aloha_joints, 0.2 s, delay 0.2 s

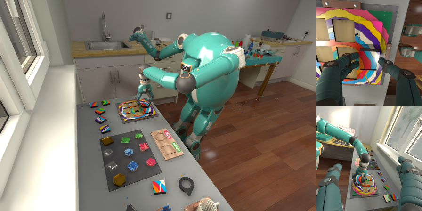R joints 26 54 24 118 125 -72 35, 395 -221 369, 25 96 -13, 92 -19 33, 126, tips 0 -75 146, 12 74 147, -12 74 147. L joints 84 28 -72 90 -104 87 -103, 443 -7 35, -1 0 -100, -100 2 1, 42, tips 0 29 145, 12 -30 146, -12 -30 146. Torso joints 467. Base. Camera 766 827 598, -38 -75 -54, -91 42 6
[1.472, 0.495, -1.265, 1.567, -1.808, 1.515, -1.803, 0.33, 0.000, 0.029, 0.145, 0.012, -0.030, 0.146, -0.012, -0.030, 0.146, 0.460, 0.942, 0.415, 2.053, 2.175, -1.258, 0.612, 1.00, 0.000, -0.075, 0.146, 0.012, 0.074, 0.147, -0.012, 0.074, 0.147, 0.467, 0.000, 0.000, 0.000]

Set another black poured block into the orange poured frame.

[1.463, 0.490, -1.273, 1.559, -1.819, 1.503, -1.806, 0.21, 0.000, 0.019, 0.142, 0.012, -0.021, 0.145, -0.012, -0.021, 0.144, 0.460, 0.942, 0.415, 2.053, 2.175, -1.258, 0.612, 1.00, 0.000, -0.075, 0.146, 0.012, 0.074, 0.147, -0.012, 0.074, 0.147, 0.467, 0.000, 0.000, 0.000]
